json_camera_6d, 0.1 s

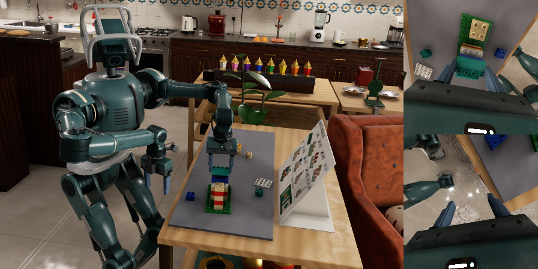R -164 193 1381, -3 92 39, 84 23 -48, 75. L 70 129 1417, -4 91 40, -100 -7 6, 62. Base. Camera 811, 3 -92 -39
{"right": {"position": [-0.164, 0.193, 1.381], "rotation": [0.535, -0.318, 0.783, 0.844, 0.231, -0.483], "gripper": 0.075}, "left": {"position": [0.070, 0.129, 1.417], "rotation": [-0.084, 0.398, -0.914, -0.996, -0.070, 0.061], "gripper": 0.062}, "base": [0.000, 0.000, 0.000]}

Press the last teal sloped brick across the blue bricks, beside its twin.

{"right": {"position": [-0.164, 0.193, 1.381], "rotation": [0.534, -0.317, 0.784, 0.845, 0.230, -0.483], "gripper": 0.075}, "left": {"position": [0.070, 0.134, 1.420], "rotation": [-0.082, 0.395, -0.915, -0.996, -0.069, 0.059], "gripper": 0.052}, "base": [0.000, 0.000, 0.000]}
